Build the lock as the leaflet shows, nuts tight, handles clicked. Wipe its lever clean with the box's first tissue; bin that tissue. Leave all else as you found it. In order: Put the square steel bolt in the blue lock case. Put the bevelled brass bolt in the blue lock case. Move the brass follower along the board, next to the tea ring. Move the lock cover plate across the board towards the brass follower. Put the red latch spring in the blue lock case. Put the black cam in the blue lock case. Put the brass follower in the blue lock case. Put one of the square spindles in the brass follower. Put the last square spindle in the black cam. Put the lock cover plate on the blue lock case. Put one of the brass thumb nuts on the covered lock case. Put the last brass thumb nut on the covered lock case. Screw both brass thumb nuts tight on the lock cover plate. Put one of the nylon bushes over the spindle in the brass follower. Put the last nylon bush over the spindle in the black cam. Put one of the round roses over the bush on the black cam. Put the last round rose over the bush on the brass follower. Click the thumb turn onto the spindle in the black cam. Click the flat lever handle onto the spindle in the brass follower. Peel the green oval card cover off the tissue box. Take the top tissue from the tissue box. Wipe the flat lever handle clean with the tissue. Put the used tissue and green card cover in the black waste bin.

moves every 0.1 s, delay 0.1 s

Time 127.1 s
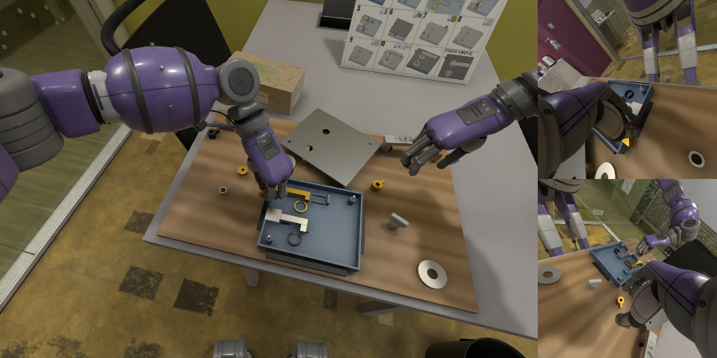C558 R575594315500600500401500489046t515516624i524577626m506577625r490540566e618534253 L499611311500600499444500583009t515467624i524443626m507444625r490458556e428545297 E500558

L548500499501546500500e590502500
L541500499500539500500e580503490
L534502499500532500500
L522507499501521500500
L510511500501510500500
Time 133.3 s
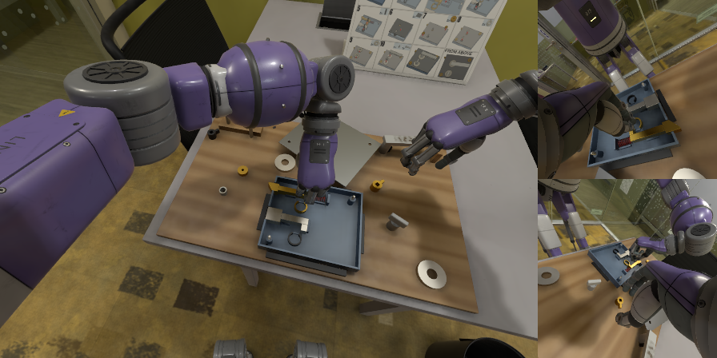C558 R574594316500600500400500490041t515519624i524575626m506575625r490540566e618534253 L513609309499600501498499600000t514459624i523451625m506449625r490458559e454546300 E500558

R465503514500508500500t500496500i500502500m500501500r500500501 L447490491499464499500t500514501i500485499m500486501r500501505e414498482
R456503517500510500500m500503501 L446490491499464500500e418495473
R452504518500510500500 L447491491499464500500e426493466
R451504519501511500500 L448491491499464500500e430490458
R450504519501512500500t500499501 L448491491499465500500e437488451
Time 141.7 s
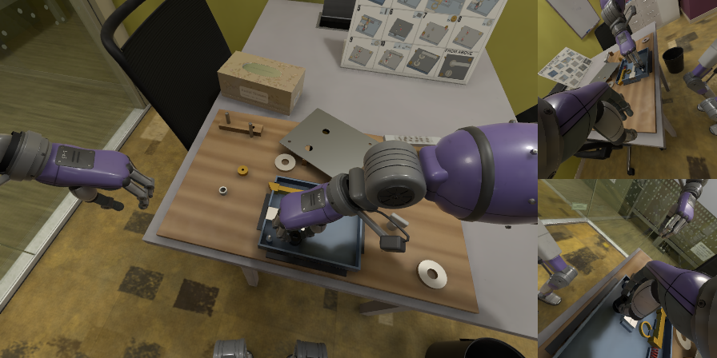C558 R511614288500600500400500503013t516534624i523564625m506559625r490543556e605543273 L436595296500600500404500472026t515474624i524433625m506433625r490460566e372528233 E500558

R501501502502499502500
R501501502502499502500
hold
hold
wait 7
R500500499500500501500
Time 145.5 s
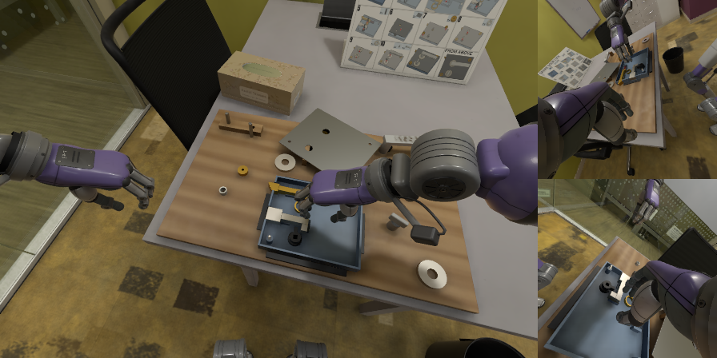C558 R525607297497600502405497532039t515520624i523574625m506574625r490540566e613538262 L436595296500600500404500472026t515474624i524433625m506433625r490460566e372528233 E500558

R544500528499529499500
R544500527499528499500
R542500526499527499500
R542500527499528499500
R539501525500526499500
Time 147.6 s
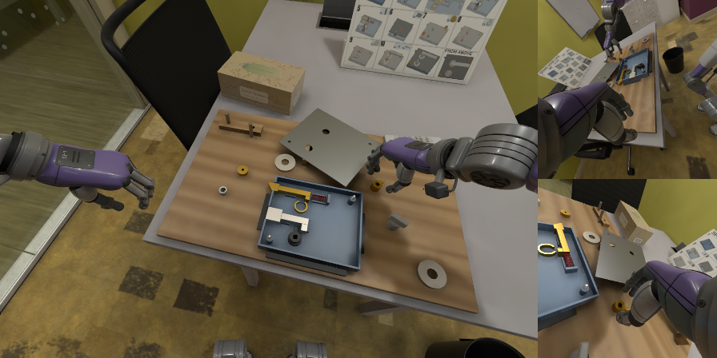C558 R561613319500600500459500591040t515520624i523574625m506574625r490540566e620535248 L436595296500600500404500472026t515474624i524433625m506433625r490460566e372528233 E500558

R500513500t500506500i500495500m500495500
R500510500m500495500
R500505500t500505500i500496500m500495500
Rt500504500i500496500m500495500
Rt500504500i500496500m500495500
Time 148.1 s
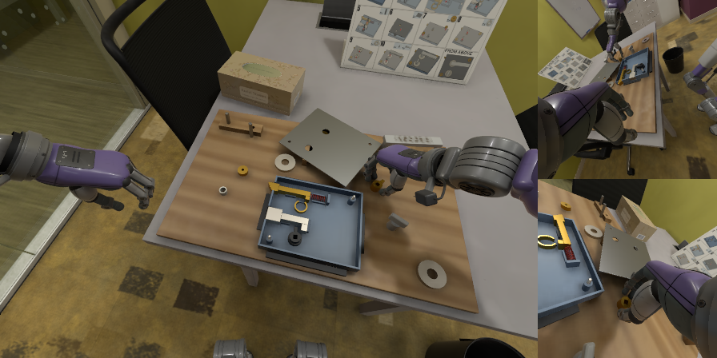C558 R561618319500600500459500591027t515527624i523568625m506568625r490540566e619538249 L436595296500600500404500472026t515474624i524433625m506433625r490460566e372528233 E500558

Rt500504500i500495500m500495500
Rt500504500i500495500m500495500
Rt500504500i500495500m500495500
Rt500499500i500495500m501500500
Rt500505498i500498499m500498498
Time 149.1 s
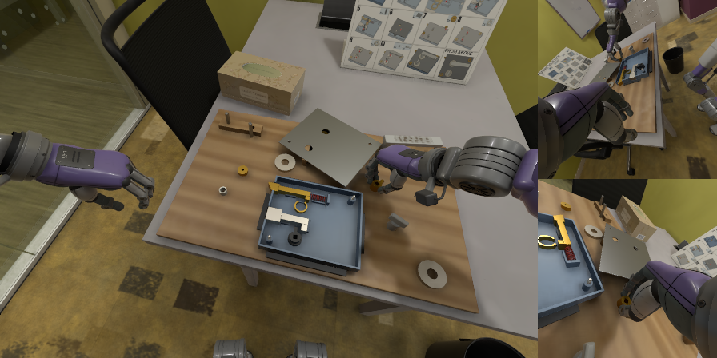C558 R561618319500600500459500591015t516532624i524562625m506561625r490540563e619538249 L436595296500600500404500472026t515474624i524433625m506433625r490460566e372528233 E500558

R493475498500497500500t501514496m500492497r500500497
R483470495500492500500t501515495i499492497r500500497
R467480490500484500500t501517494i498491497
R453492486500477500500t501519494m499491496r500501498
R447498485500473500500r500501498e488503529
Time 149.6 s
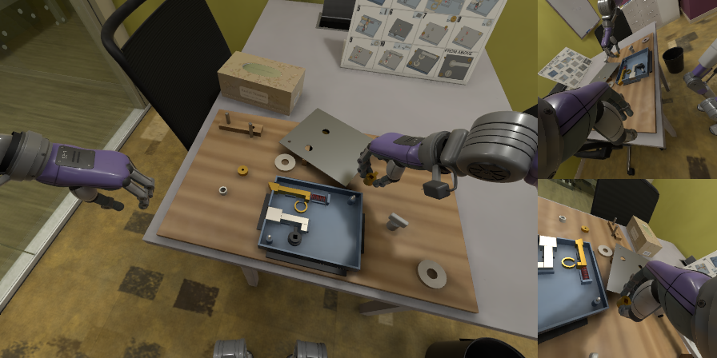C558 R550606316500600500444500583014t516532624i524562625m507561625r490540558e620535250 L436595296500600500404500472026t515474624i524433625m506433625r490460566e372528233 E500558

R446500484500473500500
R445500484500473500500i499490497r500501499
R448502484499474500500
R459508488500479501500
R473514492500486501500
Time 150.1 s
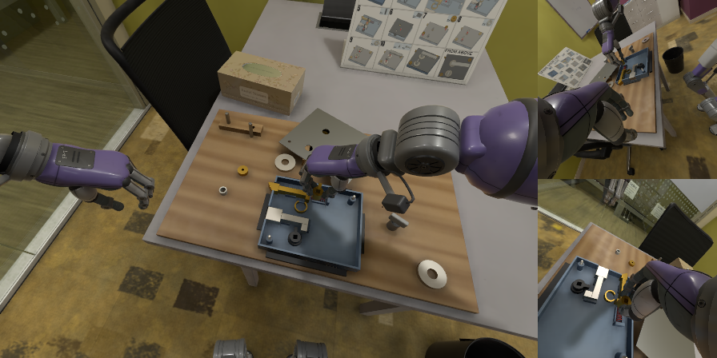C558 R521607307501600500411500546014t515533624i524562625m505561625r490542556e610538267 L436595295500600500404500472026t515474624i524433625m506433625r490460566e372528233 E500558

R486517495500493500500
R496515498
R500509500
R500503500
hold
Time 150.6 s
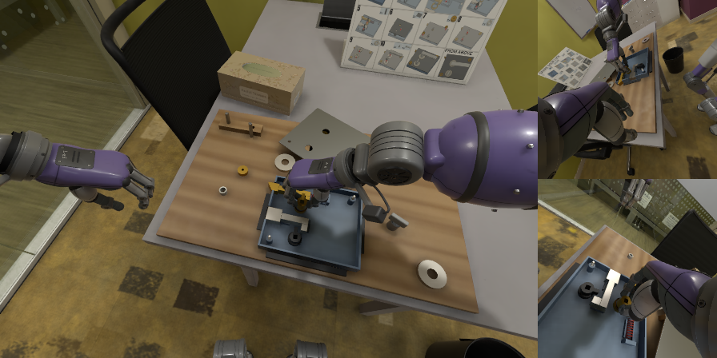C558 R516614306501600500407500537014t515533624i524562625m505561625r490542556e605543273 L436595296500600500404500472026t515474624i524433625m506433625r490460566e372528233 E500558

hold
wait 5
R500500501500499501500
R501501501501498502500
R501503500501498502500
R500505500
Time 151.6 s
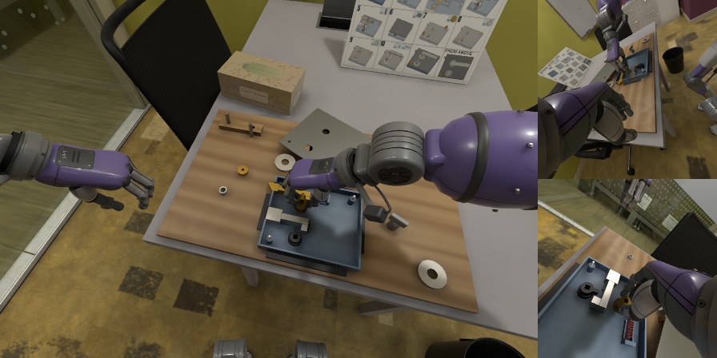C558 R516614306499600501407499536014t515533624i524562625m505561625r490542556e605543272 L436595296500600500404500472026t515474624i524433625m506433625r490460566e372528233 E500558

hold
R500501500
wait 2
Lt500501500i500498501
Lt500509502i499488503m499508494
Lt500523502i497475502m499519478
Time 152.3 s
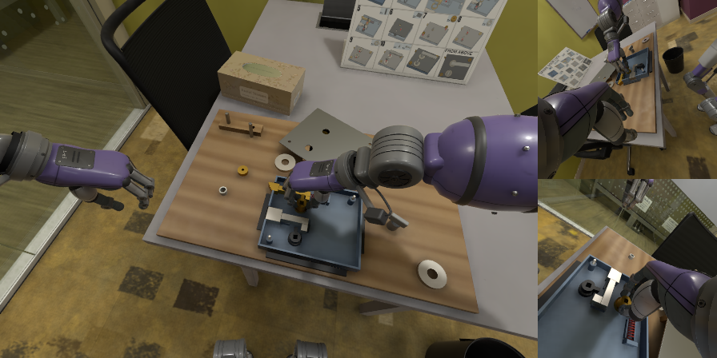C558 R516615306498600501406498535014t515533624i524562625m505561625r490542556e605544272 L436595296500600500404500472026t515474624i524433625m506433625r490460566e372528233 E500558

Lt500532499i493469498m499520463
Lt500528496i493475495m499511462
Li495486496m501505474
Ri498489496r499501499
Li499499500m501501495
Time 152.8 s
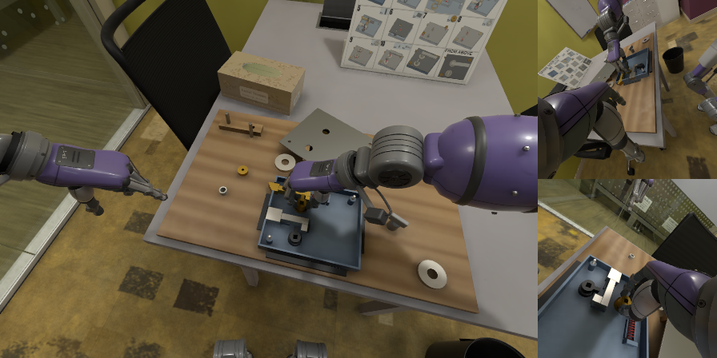C558 R516615306498600501406498535014t515533624i524562625m505561625r490542556e605544272 L436595296500600500404500472069t515509623i516396624m505455579r490460566e372528233 E500558

Li499500500
hold
hold
Lt501498501i500501500
R500503500 Lt501494502i500505501
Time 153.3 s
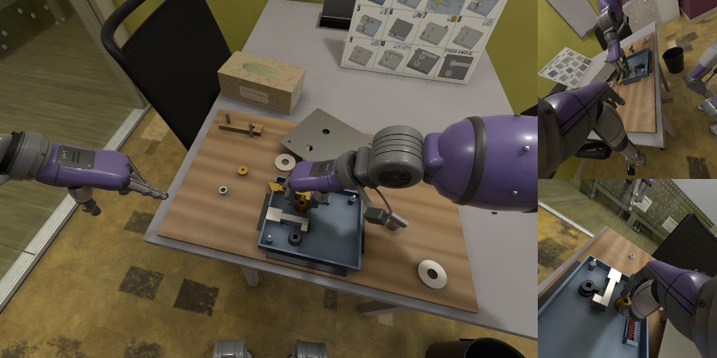C558 R516615306498600501406498535014t515532624i524562625m505561625r489543555e605544272 L436595296500600500404500472071t515512623i515396624m506456574r490460566e372528233 E500558

R500506500t501514496i498492498m500494498 Lt500490502m500500499
Rt500505499i499497499m500498499 Lt500496501i500499500m500501500
Rt500499500i500501500m500501500 Lt500497501i500497500m500501500
Ri500502500m500502501 Lt500494501i500502500m500500498r500500499
Rt500499500i500502500m500503501 Lt500488502i500509502m500500497r500500497
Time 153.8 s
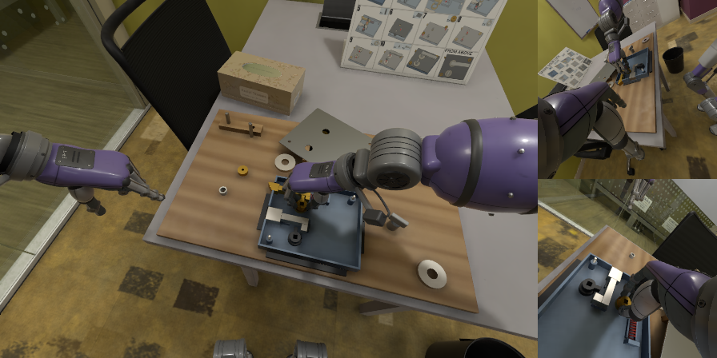C558 R516617306498600501406498535016t515530625i524562625m505561624r489543555e605544272 L436595296500600500404500472060t515505625i515402626m506457574r490460566e372528233 E500558

R500501500t500499500i500503500m500504501 Lt500503499i500498499m500499501r500500501
Rt500495500i500505500m500508501r500499502 Lm500500502
Rt500494499i500505500m500511501r500499505
Rt500496500m501511501r500499506 Li500494498
Rm501504500r501499505
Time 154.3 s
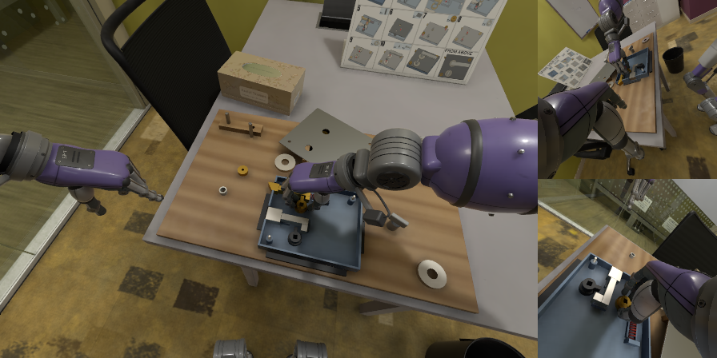C558 R516617306498600501406498535027t515526624i524568625m505567625r489542558e605544272 L436595296500600500404500472059t515504624i515405627m506457574r490460566e372528233 E500558

R500499500i500501500m501499500r501499505 L500500501t500497500i500495499
R500495500r500499504 L504500505500499500500t500491500i500502499
R500488500r500499503e502491501 L509501511t500488500i500506499
R503478500 L516502520500498500500t500488500
R510472498 L522503529500497500500t500488500i500503498
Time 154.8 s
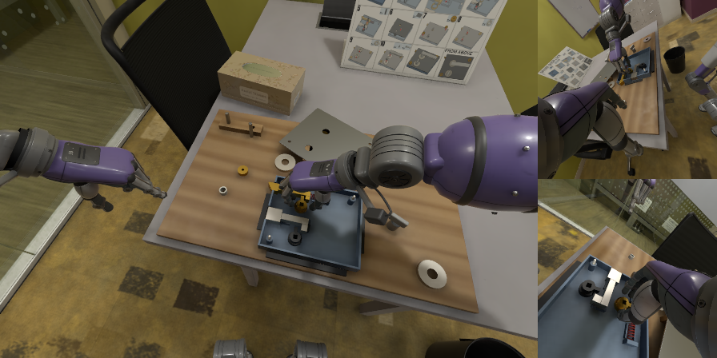C558 R516614306498600501406497535031t515524625i524570625m507570625r490540565e605543272 L438595298500600500404500472050t515497624i515407627m506457574r490460566e372529236 E500558

R524475494 L529503537500497500500t500489500i500506499
R538482491 L532503541500497500500t500490500i500511500
R545486489499500499500 L533503542501496500500t500491500i500512500e521509547
R546488489 L532503541501496500500t500492500i500512500
R547490488 L532503541501496500500t500493500i500512500
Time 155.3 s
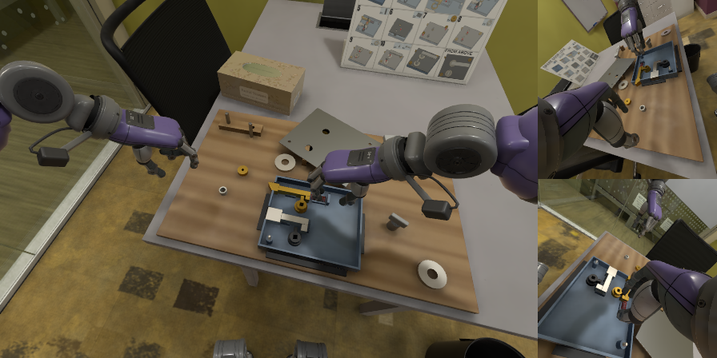C558 R531602302498600501406498535031t515524625i524570625m507570625r490540566e616534258 L453597318500600500406500466027t515480625i515420626m506457574r490460566e380536259 E500558

R546490489 L532503541501496500500t500499499i500504499r500500499
R548489489499500499500 L533503543500496500500t501493498i501508498m500500498r500500497
R546490489 L532504542500496500500t500502500i500501500m500499500r499500500e535505535
R541491490 L532504541501496500500t500498500i500503500m500499500r500500501e537502533
R535492492 L531504540501496500500t500495499i500506499m500500498r500500498
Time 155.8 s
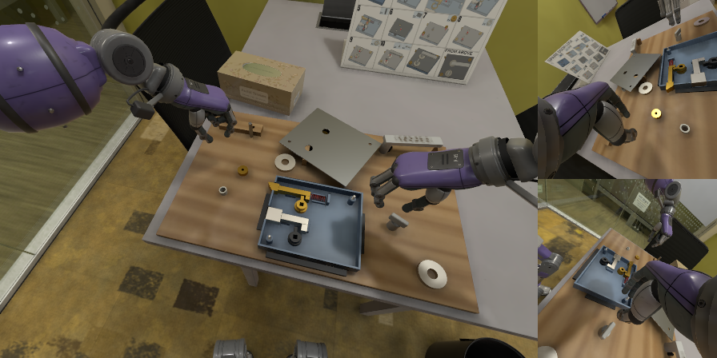C558 R557596296499600501407499535031t515524625i524570625m507570625r490540566e624528233 L471599341500600499409500459013t516473623i516433624m506457573r490460565e398540281 E500558

R525495494 L529504538501497500500t499500500i499500500m500500501r500500501
R515497497 L525505533501497500500t500500501i499500500m500500501r500500501
R507499498 L516508522t500496500i500503500m500500499r500500499
R502500500 L506510509t500500501i500500501m500500501r500500501
R500500500 L500507503t500503501i500498501r500500501
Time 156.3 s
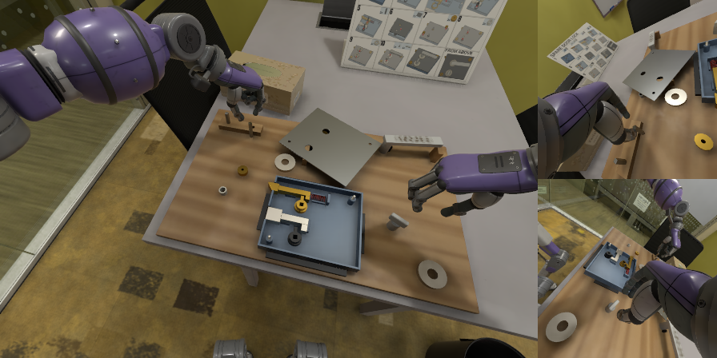C558 R569594293499600500406499535031t515524625i524570625m507570625r490540566e624526223 L486602359500600499411500454011t515471624i515435625m506456573r490460565e417543293 E500558

hold
Lt500502500
hold
hold
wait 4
L500504500500501500500
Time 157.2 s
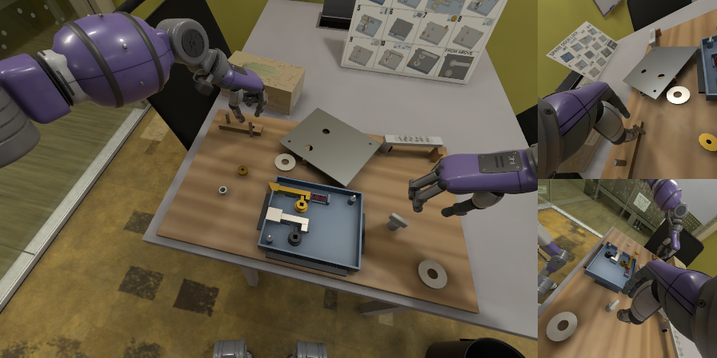C558 R569594293500600500406499535031t515524625i524570625m507570625r490540566e624526224 L486603360500600500411500454014t515474625i515433626m507456575r490460566e418544294 E500558

L500508500500502500500
L500512500500504500500
L500514500500505500500t500496500i500503500
L500513500501505500500t500494500i500506500
L500509500501503500500
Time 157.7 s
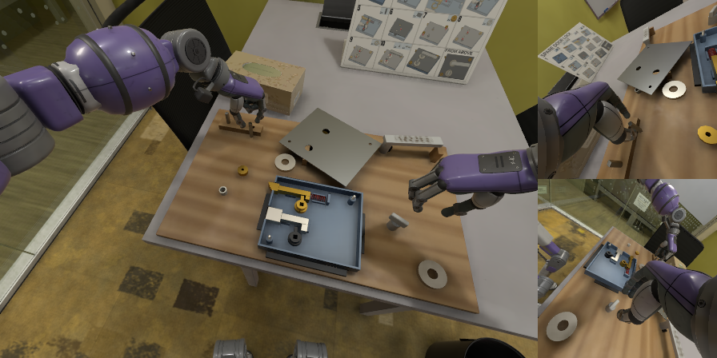C558 R569594293500600500406499535031t515524625i524570625m507570625r490540566e624526224 L486609360500600500408500460011t515472625i515434626m507456575r490460566e420547294 E500558

L500505500t500495500i500506500
Lt500495500i501506500
Lt500495500i501506500
Lt500495500i501506500
hold
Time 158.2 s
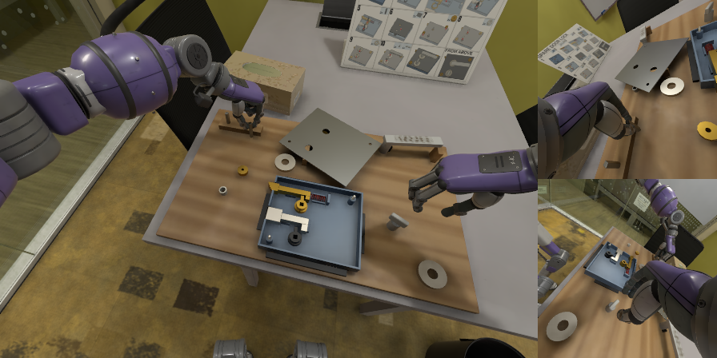C558 R569594293500600500406499535031t515524625i524570625m507570625r490540566e624526224 L486611360500600501408500462000t515464625i516443626m506456575r490460566e421548294 E500558

Lt500494497i501507497m500500499r500500499
Lt501487495i502513494m500500497r500500497
Lt502482493i503517492
Lm500500497r500500497
Lm500500497r500500497
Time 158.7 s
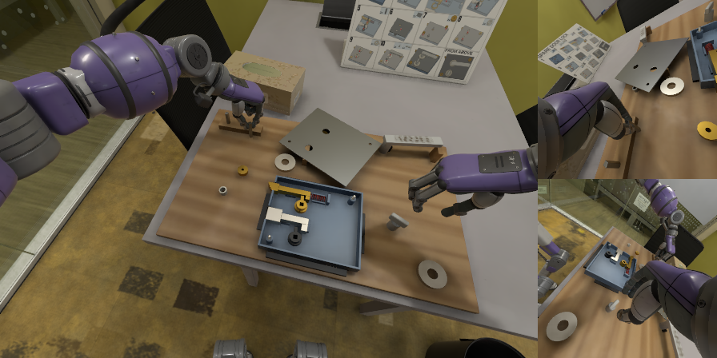C558 R569594293500600500406499535031t515524625i524570625m507570625r490540566e624526224 L486611360500600501408500461000t515463624i516445625m507456572r490460563e421548293 E500558

L500499500m500500497
L500494500m500500497r500500497
L500487499500501500500
L503478493500503501500t503483494m500500497r500499497e494485502
L508472485499505501500
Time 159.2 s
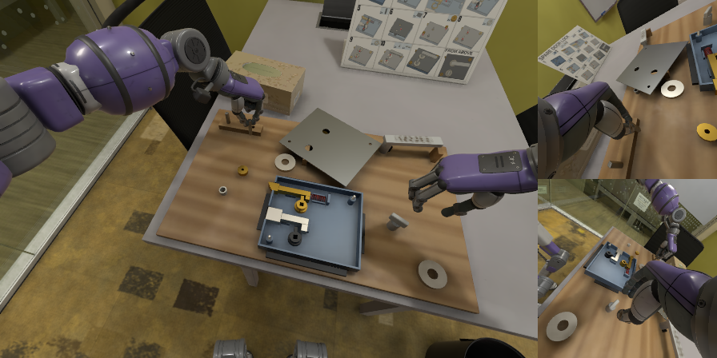C558 R569594293500600500406499535031t515524625i524570625m507570625r490540566e624526224 L486607359500600500407500462000t515463624i517445625m507456568r490460559e420547294 E500558

L516481472499509500500m500500497r500499498
L523494459500514500500
L526500454500516500500m500499498r500499499
L526500454499515500500e498500499
L527501452499515500500e501499501
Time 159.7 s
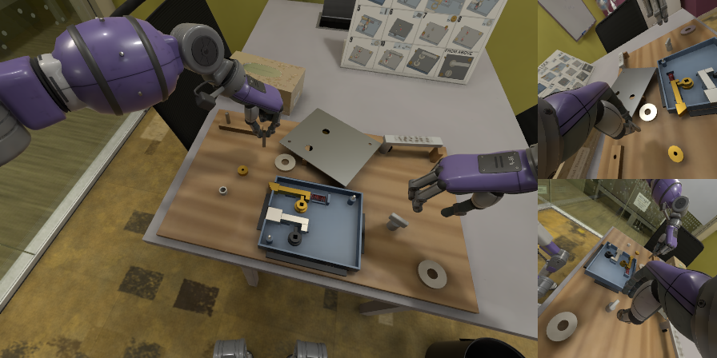C558 R569594293500600500406499535031t515524625i524570625m507570625r490540566e624526224 L497601340499600501401499484000t515463624i517445625m507455564r490458557e416544293 E500558

L526501453499516499500e503501501
L526501454499516499500
L526501454500516500500
L524502458500514500500
L521503463499512500500
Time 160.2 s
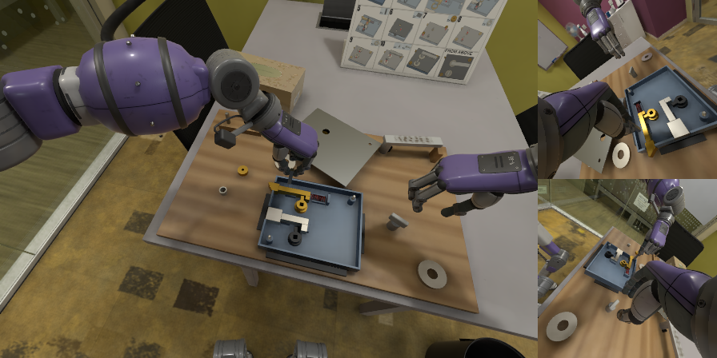C558 R569594293500600500406499535031t515524625i524570625m507570625r490540566e624526224 L511601314500600501401500514000t515463624i517445625m507455564r490458556e419544294 E500558

L512507477499507500500
L505510491500503500500
L502507498
hold
L500500500
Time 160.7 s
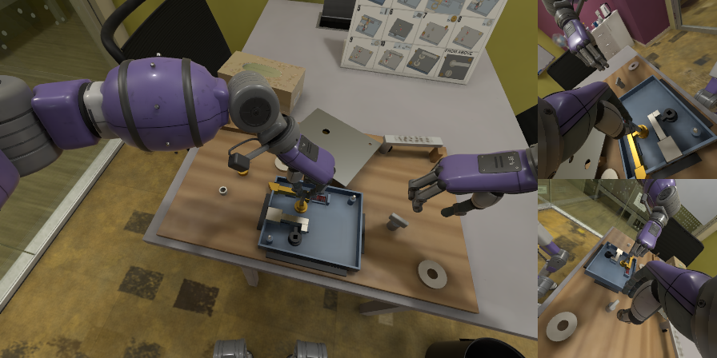C558 R569594293500600500406500535031t515524625i524570625m507570625r490540566e624526224 L516605306499600501403499523000t515463624i517445625m507455564r490458556e423547294 E500558

Lt504483494i502515494m500500499r500499499
hold
hold
hold
hold
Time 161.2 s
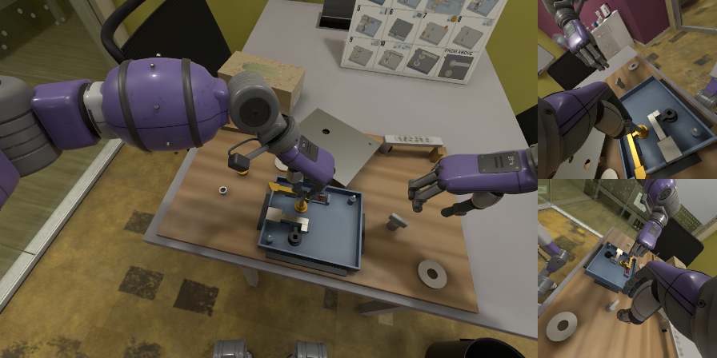C558 R569594293500600500406499535031t515524625i524570625m507570625r490540566e624526224 L516605306500600501403499523000t516462624i516445625m507455563r490457556e423548294 E500558

hold
L500500500499498499500
L499500500499496498500e496498499
L499500500500495497500
L499500500500495497500
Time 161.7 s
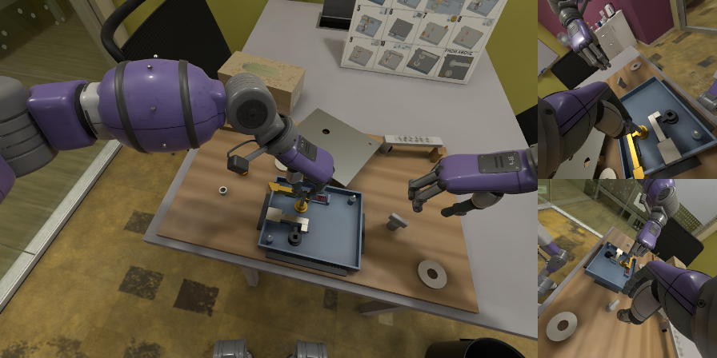C558 R569594293500600500406499535031t515524625i524570625m507570625r490540566e624526224 L516605306502600500402502519000t516462624i516445625m507455563r490457556e422547294 E500558

hold
hold
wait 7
L500501500
L499502500501500500500
L499504500
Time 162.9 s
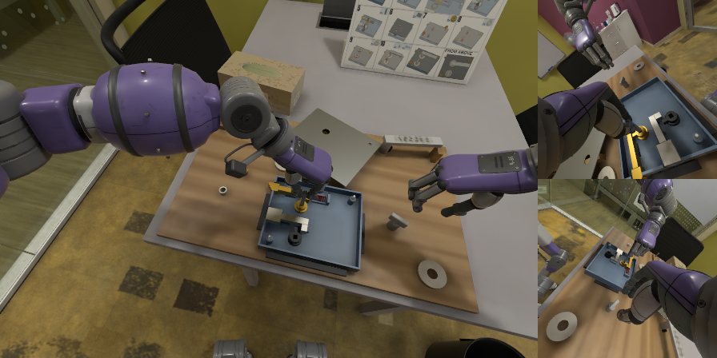C558 R569594293500600500406499535031t515524625i524570625m507570625r490540566e624526224 L516605306504600500401504516000t516462624i516445625m507455563r490457556e420548293 E500558

L500504500
hold
hold
hold
L500504500500501500500
L500508500500502500500
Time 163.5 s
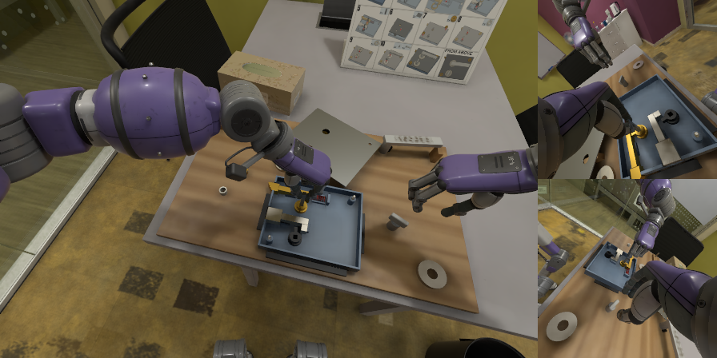C558 R569594293500600500406499535031t515524625i524570625m507570625r490540566e624526224 L516606306504600501401504516000t516462624i516445625m507455563r490457556e420548293 E500558

L500510500500502500500
L500509500500502500500t502487496i502512496
L500505500t501496499i501504499
Lt500501500i500500499
Lt500502500i500499500
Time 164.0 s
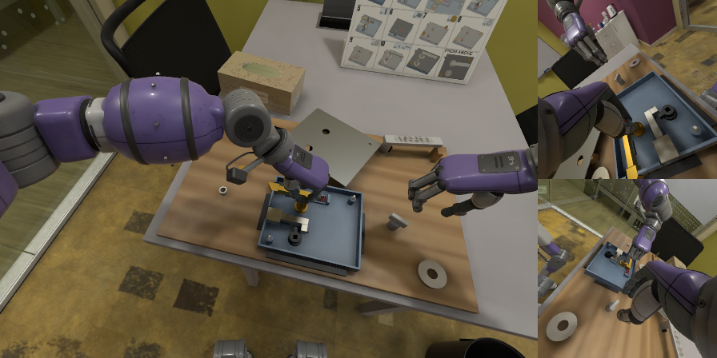C558 R569594293500600500406499535031t515524625i524570625m507570625r490540566e624526224 L516610306504600500402504519000t516462624i516444626m507455563r490457556e421551293 E500558

Lt500502500i499498500
Lt500502500
Lt500505500i499495500m500500502r500501502
Lt500504500r500501505
Lm500501507r500501505
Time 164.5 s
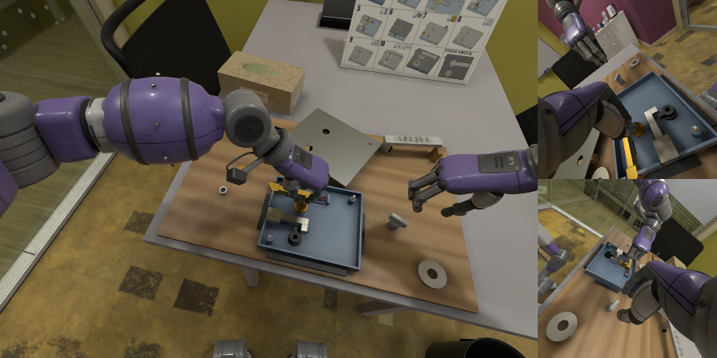C558 R569594293500600500406499535031t515524625i524570625m507570625r490540566e624526224 L516610306504600500402504519004t515467624i516441626m507455563r490457556e421551293 E500558

Lm500503506r500501505
L500499500m500501506r500501505
L500494500m499500505r500501504
L499487502500499500500r500501503
L492483511500494500500
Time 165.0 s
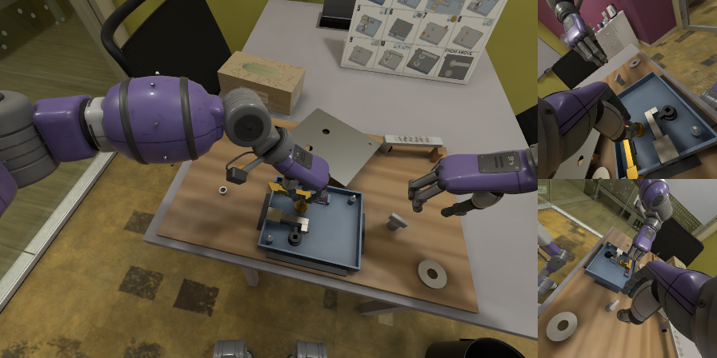C558 R569594293500600500406499535031t515524625i524570625m507570625r490540566e624526224 L516609306504600500402504519007t515469624i515437626m507457572r490459564e421550293 E500558

L484483522500488500500t500502500i500498500
L476488533499481500500t500505500i500495500e482488495
L471494541499475500500t500504500e480489493
L469499543500474501500
L469499543500474501500
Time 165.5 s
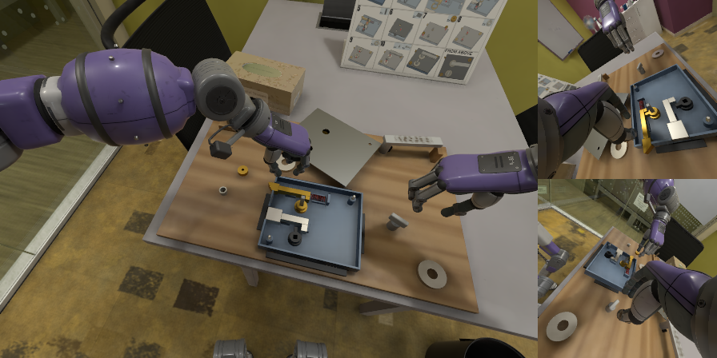C558 R569594293500600500406499535031t515524625i524570625m507570625r490540566e624526224 L506602320503600500401503490013t515473624i515434626m506457574r490460566e413545291 E500558

L468498544500474501500
L468498543500474501500
L468498545500474501500
L468499545500474501500e499494501
L470499543500474501500
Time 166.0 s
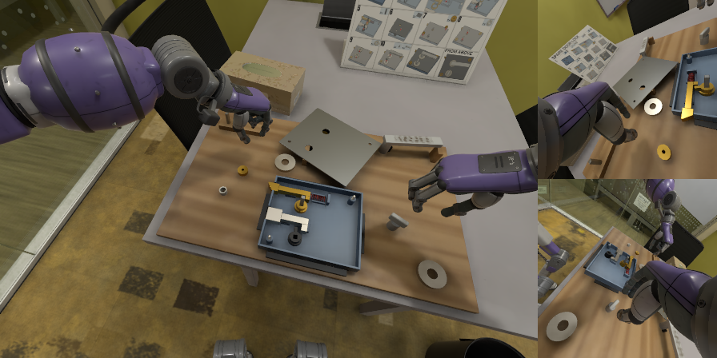C558 R569594293500600500406499535031t515524625i524570625m507570625r490540566e624526224 L488601344501600501417502444014t515473624i515433626m506457574r490460566e407543288 E500558

L470498543500474501500
L472499540500476501500
L475501534500480501500
L484505522500487500500
L493509510501494500500
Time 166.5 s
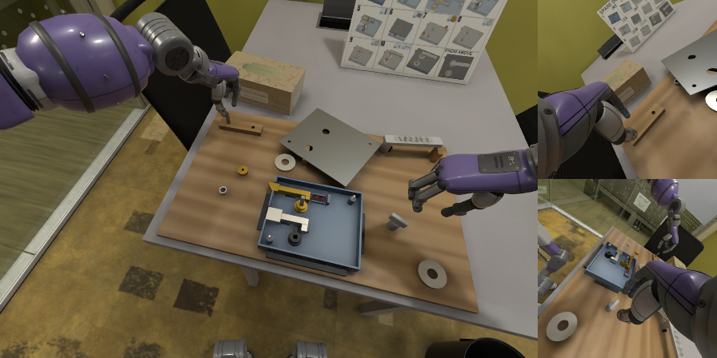C558 R569594293500600500406500535031t515524625i524570625m507570625r490540566e624526224 L472601366500600500451500413014t515473624i515433626m506457574r490460566e410541290 E500558

L498507503501498501500
hold
hold
hold
hold
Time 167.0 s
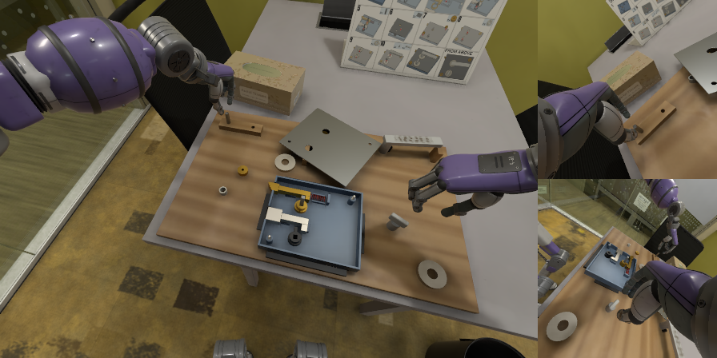C558 R569594293500600500406499535031t515524625i524570625m507570625r490540566e624526224 L470603369500600500456500410014t515473624i515433626m506457574r490460566e411543290 E500558

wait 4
L500504500
L500508500
L500513501500499500500
L500515501t500496500i500504500e504504501
L500513500500499500500t500494500i500506500
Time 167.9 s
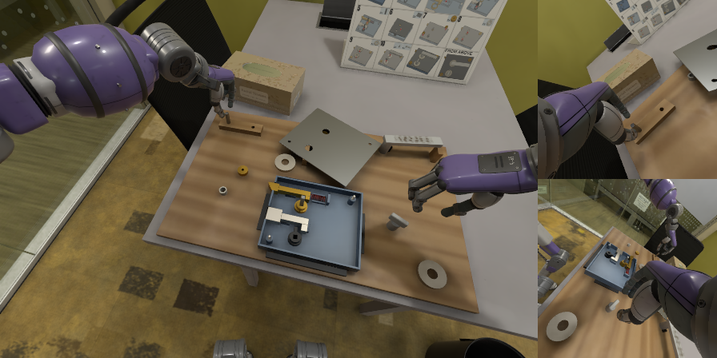C558 R569594293500600500406499535031t515524625i524570625m507570625r490540566e624526224 L470607369500600500456500410014t515473624i515433626m506457574r490460566e412544290 E500558

L499509500i500506500
L499506500t500495500i501507500
Lt500496500i501507500
Lt500496500i501507500
Lt500495500i501507499
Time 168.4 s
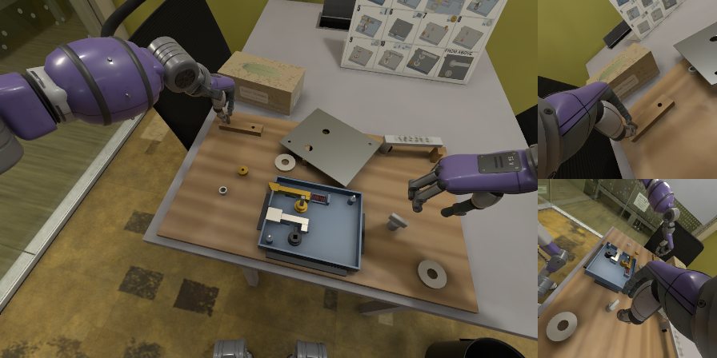C558 R569594293500600500406499535031t515524625i524570625m507570625r490540566e624526224 L470611369500600500457500410002t515466625i516442626m506457574r490460566e413546291 E500558

Lt500497500i500502499
Lt500494498i501509497
Lt501488495i502515494m501500497r500500497
Lt502483493i504520492
Lm500500497r500500497
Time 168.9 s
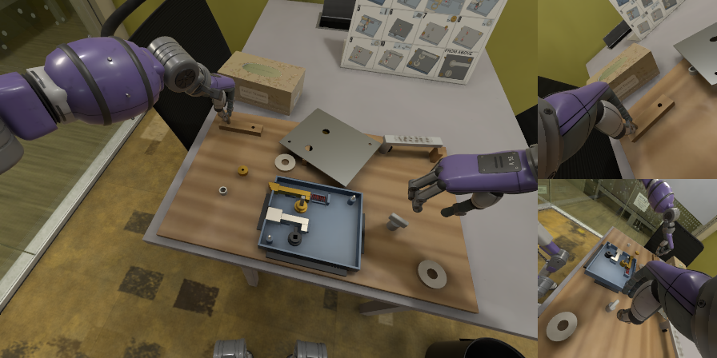C558 R569594293500600500406499535031t515524625i524570625m507570625r490540566e624526224 L470611369500600500457500410000t515464624i516445626m506457573r490460565e413546290 E500558

Lm500500497r500500497
L500498499i503518493m500500497
L500493499t501484494m500500497r500500497
L500486500
L500474499m500500497r500499497
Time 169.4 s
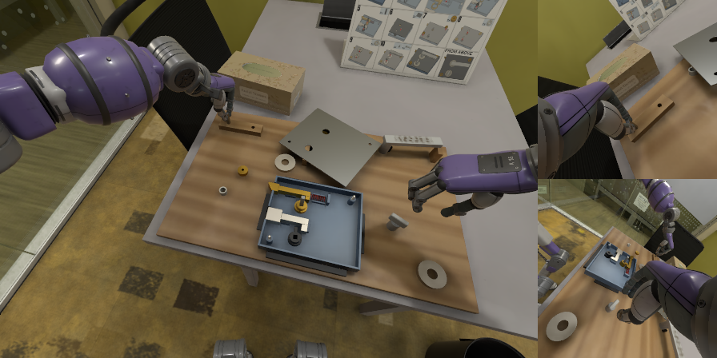C558 R569594293500600500406499535031t515524625i524570625m507570625r490540566e624526224 L470610369500600500457500410000t515463624i516445626m506456568r490460560e413545290 E500558

L502466496500502500500
L508467485500507500500i503518492m500500497r500499498
L514476472499513500500e486487494
L520487462499519500500e486491493
L523496455499522500500t504484494m500499499r500499499e487497492
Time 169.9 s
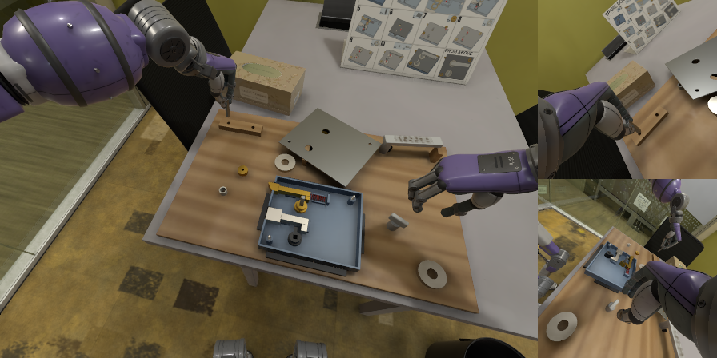C558 R569594293500600500406499535031t515524625i524570625m507570625r490540566e624526224 L473595362500600501448500415000t514463624i517446626m506456564r490458557e408539289 E500558

L524500452499523500500e490500493
L524501452499523500500e493502494
L525502452499523500500e495501496
L526501451499524499500
L525500452500524499500
